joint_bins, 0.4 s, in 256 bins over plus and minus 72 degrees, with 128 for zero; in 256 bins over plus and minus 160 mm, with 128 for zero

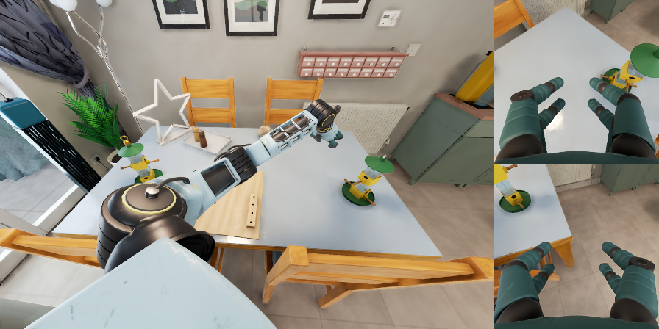R joints 72 55 -89 64 112 -29 55, 686 -358 177, 66 34 -67, 45 -89 0, 71, tips 19 -44 131, 19 44 131, -19 44 131, -19 -44 131. L joints 60 24 -32 64 30 -70 107, 744 265 290, 67 2 -74, 2 -100 -1, 36, tips 19 26 131, 19 -26 131, -19 -26 131, -19 26 131. Torso joints 752. Base. Head 49 43. Camera 113 51 688, 48 55 -68, 75 -66 -1

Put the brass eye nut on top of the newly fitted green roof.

125 126 132 122 134 126 120 162 128 128 128 128 128 128 128 128 128 128 128 128 130 125 126 126 126 128 129 81 128 128 128 128 128 128 128 128 128 128 128 128 128 119 164 128 128 128
